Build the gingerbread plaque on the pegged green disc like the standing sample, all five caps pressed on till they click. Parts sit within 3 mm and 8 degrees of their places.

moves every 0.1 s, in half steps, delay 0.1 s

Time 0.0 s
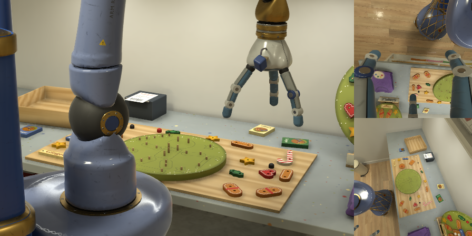C517 R545584533499600500436499577142t500418647i571541647m429541647e471497513

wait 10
R500508500t500506500i495497500m505497500
R500514500499500497500t500512500i490494500m510494500
R500510500t500511500i490494500m510494500
Rt500509499i491495499m509495499
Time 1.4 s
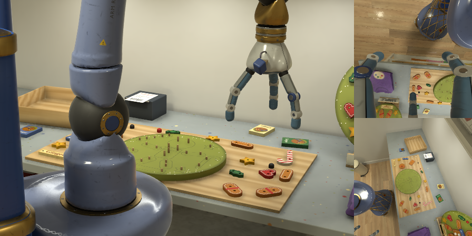C517 R545586533500600500436500577126t500429647i561535647m439535647e471497513

Rt500506500i491495500m509495500
R500500500t500505500i490495500m510495500
Rt500506500i490494500m510494500
Rt500507500i490494500m510494500
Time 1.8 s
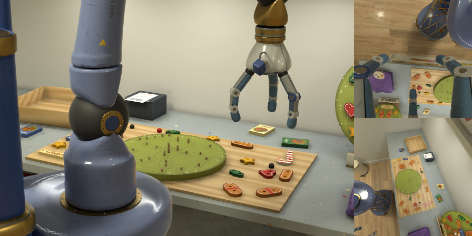C517 R545586533500600500436501577106t500436647i552530647m448530647e471497513

Rt500508500i490494500m510494500 B504504507
Rt500508500i490494498m510494498 B512512519
Rt500508500i490494494m510494494 B521521534
Rt500508500i490494490m510494490 B528530547
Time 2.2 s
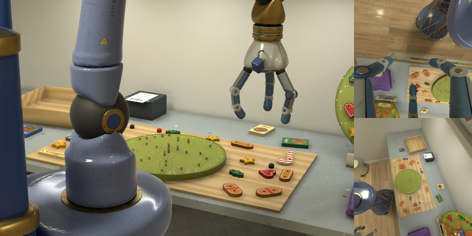C517 R544586545500600500432500574077t500447647i537521644m463521644e471497520

Rt500508500i489494488m511494488 B534536557
Rt500511495i491495492m509495492 B538541564
Rt500512491i497498496m503498496 B540543568
Rt500512489i497498499m503498499 B540543568
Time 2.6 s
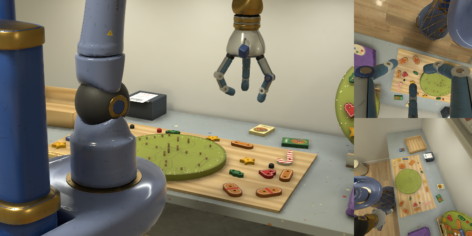C517 R536586583500600500420500560051t500460642i526515633m474515633e468497546

Rt500511490 B538540564
Rt500507499i494497498m506497498 B533536556
Rt500495504i499500500m501500500 B527528544
Rt500498500 B519520531
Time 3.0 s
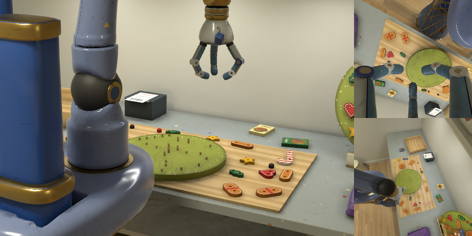C517 R523586614501600500412501547039t500470636i523513632m477513632e463497564

Rt500502496 B510510516
Rt500505495
Ri496497498m504497498
Rt500501500i501500500m499500500
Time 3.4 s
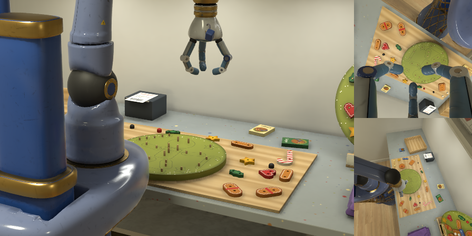C517 R519586622501600500410501544040t500470633i524514633m476514633e459497572

Rt500501500
hold
hold
hold
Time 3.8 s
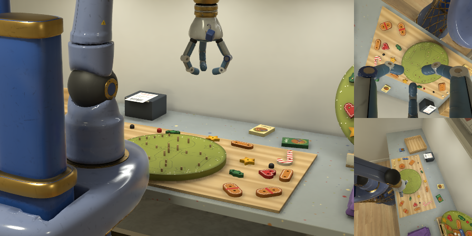C517 R519586622501600500410501544040t500472633i524514633m476514633e459497572

hold
R504502502
R513508511498500499500
R527520522497498496500
R543534534495496496500
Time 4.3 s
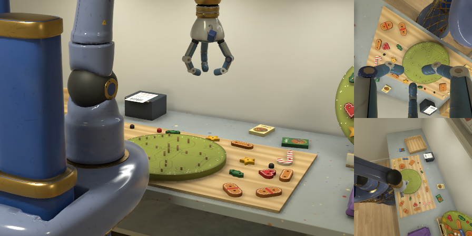C517 R521587623501600499410501544040t500472633i524514633m476514633e460497574

R559552547495496493500
R569570554495496493500e568528580
R576590559495494496500e583540581
R577608560499492497500e592554581
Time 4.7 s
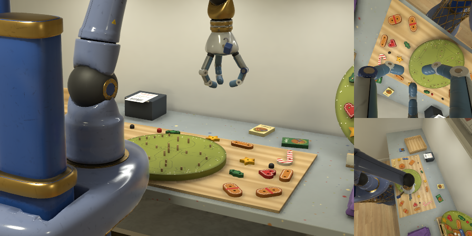C517 R533599633504600495409506541041t500472633i524514633m476514633e471501588

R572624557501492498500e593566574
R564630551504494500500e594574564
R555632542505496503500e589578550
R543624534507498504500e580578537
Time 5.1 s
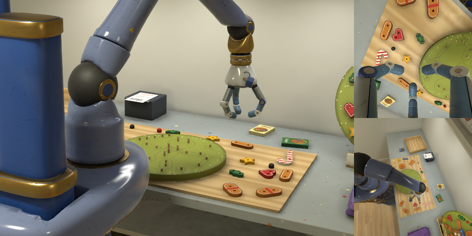C517 R548625644503600494407505536041t500472633i524514633m476514633e491515604

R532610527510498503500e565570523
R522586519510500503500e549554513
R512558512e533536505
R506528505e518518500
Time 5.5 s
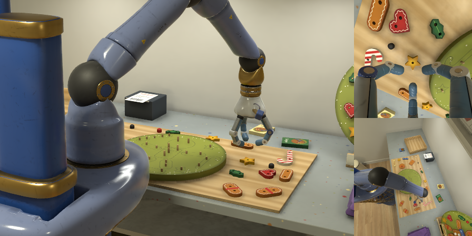C517 R554647650500600499407500536041t500472633i524514633m476514633e507531610

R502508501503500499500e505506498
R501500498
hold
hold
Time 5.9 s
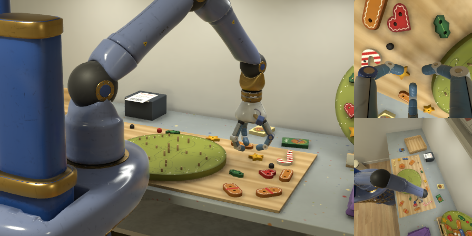C517 R554649650500600500407500536041t500472633i524514633m476514633e508532610

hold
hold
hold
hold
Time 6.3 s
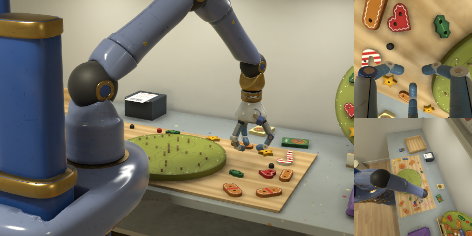C517 R554649650500600500407500536041t500472633i524514633m476514633e508532610

R500492500
R501484503
R505484507
R511490514500498500500
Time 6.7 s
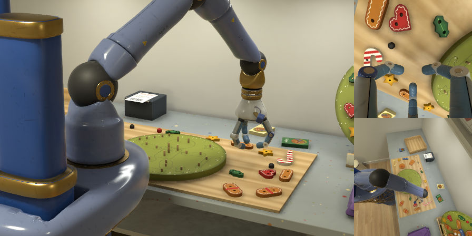C517 R555646650500600500407500536041t500472633i524514633m476514633e507531610

R525496530499496502500
R540500546500496500500
R552502561500494500500
R555504565500494500500
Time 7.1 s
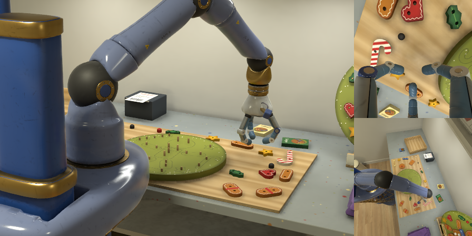C517 R561646657500600500406500533041t500472633i524514633m476514633e510536612

R545512553501494498500
R531522537
R516524521503498499500
R506522510
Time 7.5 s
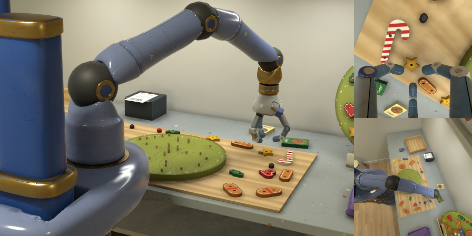C517 R570649667500600499405500530041t500472633i524514633m476514633e515551618

hold
R500502500
hold
hold
hold
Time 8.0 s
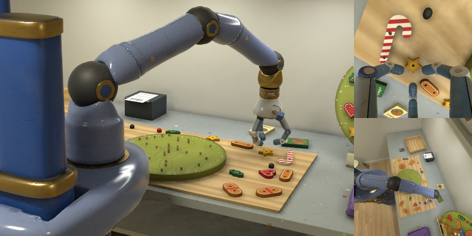C517 R570651668500600500405499530041t500472633i524514633m476514633e516554618

R500510500
R500522500498498499500
R499532502
R497534501
R500526500
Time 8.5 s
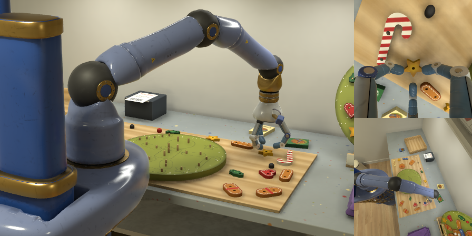C517 R570655668500600499404500529041t500472633i524514633m476514633e516557619

R501518498
R500508500
hold
R500500500
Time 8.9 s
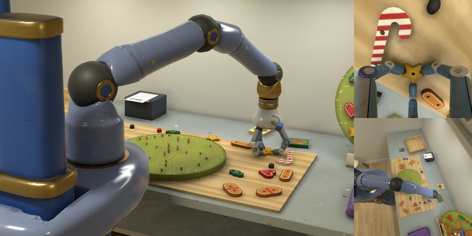C517 R570659668500600499404500529040t500472633i525514633m476514633e517559620

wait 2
Rt500505500i495498500m504498500
hold
Rt500505500i496497500m504498500
Rt500503500i497498500m504498500
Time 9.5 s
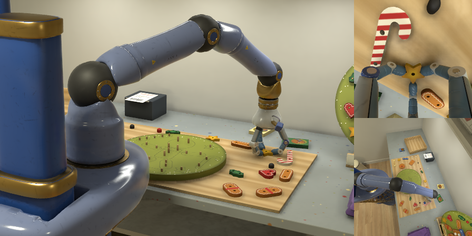C517 R570659668500600500404500529033t500476633i521513633m478513633e516559620

Rt500499499i499499499m501499499
Ri498499499m502499499
R500502500
R500504500
Ri498499499
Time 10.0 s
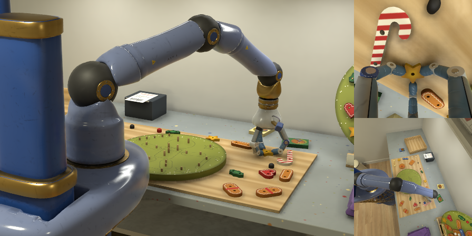C517 R570659668500600500404500529032t500475632i520512633m479512633e517559620

R500506500
R500500500
R500488500
R500472500
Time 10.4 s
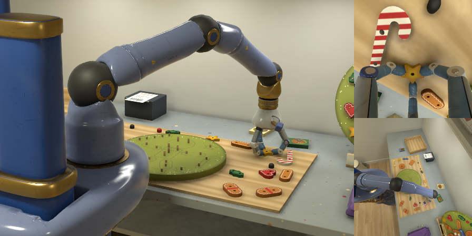C517 R570659668500600500404500529032t500475632i520511632m479512632e517559620

R498454499
R489448499500504500500
R476450499500512500500t500501500
R453460500500522500500i499500500
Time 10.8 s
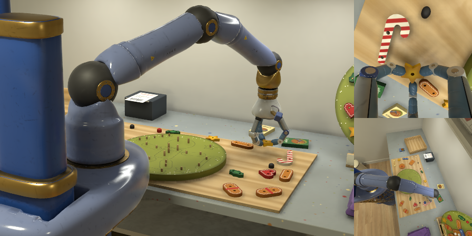C517 R568649668500600500405500533032t500475632i520511632m479512633e514550619

R428476501499534502500
R408490502499542502500
R397496501500546500500e437438516
R394498499500548500500m501499499e432444516
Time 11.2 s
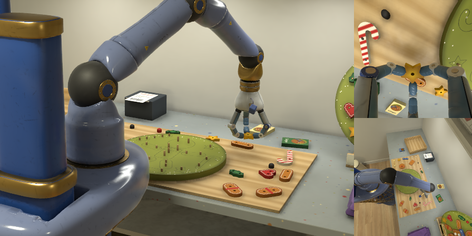C517 R553646668500600500416500554032t500475632i520511632m479512633e507540619

R396498498501548503500e436454513
R411504499501542503500e447470512
R431514500499532502500e463484513
R455520500499520502500
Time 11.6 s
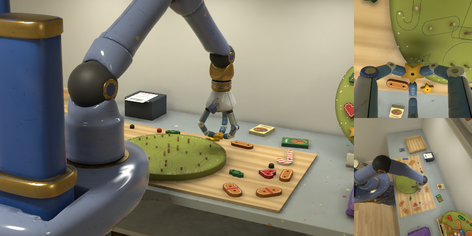C517 R531647668500600500440500580032t500475632i520512632m479512632e491529623

R478522500499510502500
R491516500
hold
hold
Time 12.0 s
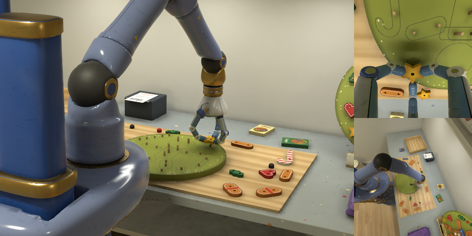C517 R528650668500600500443500582032t500475632i520512632m479512632e491530624

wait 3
R500500500
R500504500500498500500
R498506499500496500500
R498506499
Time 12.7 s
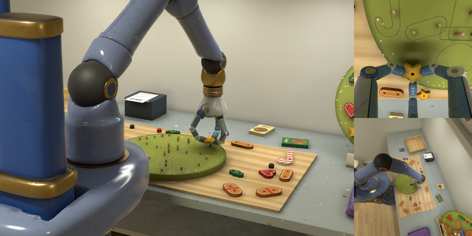C517 R528651668500600500442500582032t500475632i520512632m479512632e491530624

R501506498
R501508498
R500508500
R500508500
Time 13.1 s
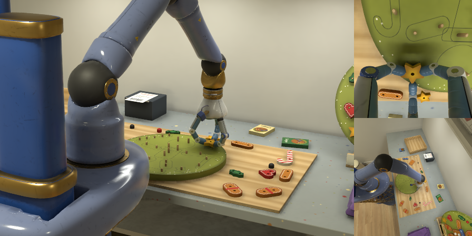C517 R528652668500600500442500581032t500475632i520512632m479512632e491531625

R500508500
R500508500
R500506500
hold
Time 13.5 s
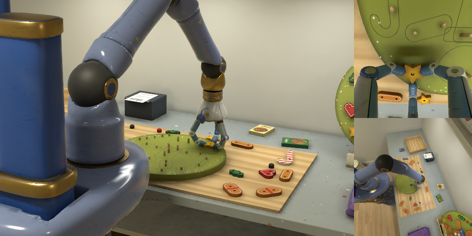C517 R528654668500600500442500581032t500475632i520512632m479512632e492532625

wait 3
Ri499500500m501500500
Rt500499500i501501500m499501500
Rt500498500i502501500m498501500
Rt500497500i503501500m497501500
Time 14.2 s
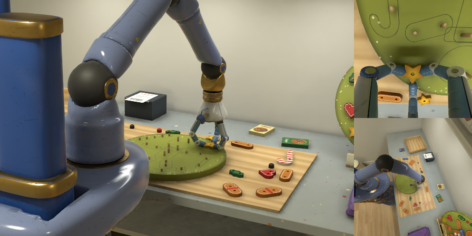C517 R528654668500600500442500581034t500475632i521512633m478512632e492532625

Ri502501500m498501500
hold
hold
R500496500
R500490500
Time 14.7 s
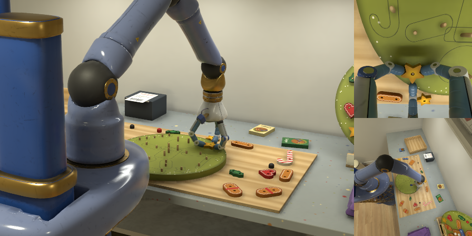C517 R528654668500600500442500581038t500472632i523513632m476513632e492532625

R500478500i501501500
R502464501
R504466502
R504482502
